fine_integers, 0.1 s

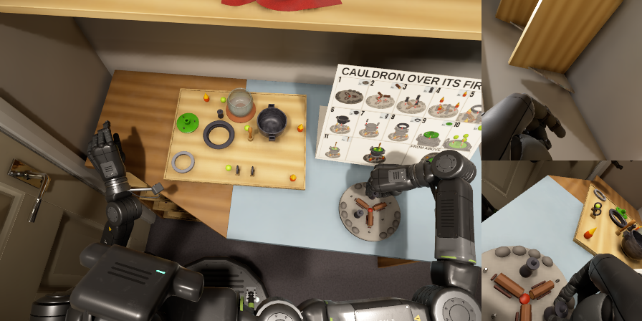R 371 -516 44, -2 2 -100, 13 99 2, 3, tips 15 33 124, 16 58 126, 7 45 63, -10 43 56, -22 42 51. L 521 213 154, 94 26 -24, -23 -9 -97, 22, tips 15 -21 124, 15 -72 125, 7 -43 74, -10 -40 66, -22 -39 60. Base. Camera 120 -179 927, 37 4 -93, 1 -100 -4
37129,-51614,4411,-2040,-31146,-334,279,1514,3335,12436,1579,5754,12573,675,4474,6285,-970,4299,5576,-2196,4178,5108,52106,21266,15409,-15426,11436,-9259,2192,1463,-2084,12405,1511,-7231,12531,660,-4321,7403,-1008,-4000,6613,-2152,-3928,5954,0,0,0

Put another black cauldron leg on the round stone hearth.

37132,-51569,4000,-2030,-31153,-321,0,1697,4875,11952,1884,4242,12050,672,4481,6284,-982,4235,5594,-2164,4183,5120,52123,21269,15399,-15442,11443,-9256,2238,1478,-2171,12380,1492,-7225,12529,658,-4329,7420,-1015,-4003,6540,-2089,-3934,5903,1,2,1
